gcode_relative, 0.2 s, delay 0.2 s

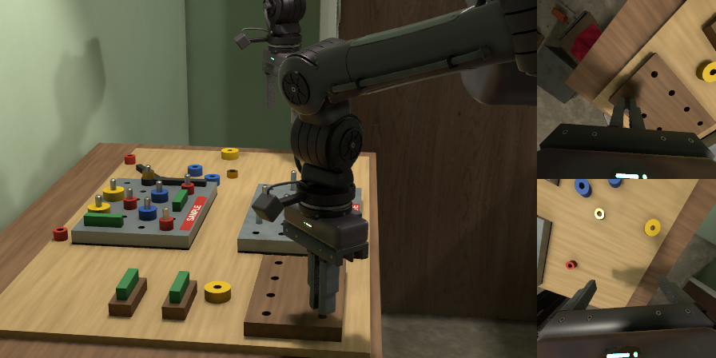R 444 -333 119, 0 0 -100, 50 -87 0, 110. L 330 344 54, 0 0 -100, 63 -78 0, 8. Base. Camera 297 1242 523, 11 -94 -33, -99 -11 0

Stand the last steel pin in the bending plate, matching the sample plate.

T2 G91 G1 X-0.2 Y-4.3 Z23.5 A0.0 B0.0 C0.0 S0.0
